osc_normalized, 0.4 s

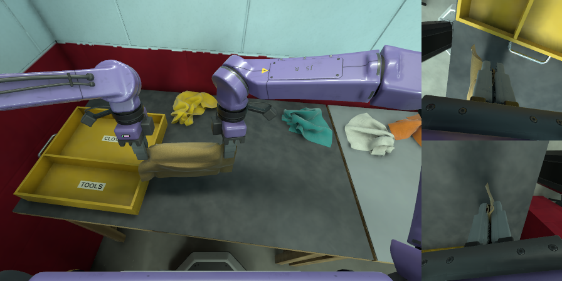R 410 -48 183, -20 0 -98, -97 -15 20, 8. L 406 186 181, -20 0 -98, 98 1 -20, 8. Base. Head 0 54. Camera 122 0 638, 58 0 -81, 0 -100 0

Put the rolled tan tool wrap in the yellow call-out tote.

[0.000, 0.000, 0.000, 0.000, 0.000, 0.000, 0.88, 0.000, 0.000, 0.000, 0.000, 0.000, 0.000, 0.91, 0.022, 0.000, 0.025, 0.000, 0.000]
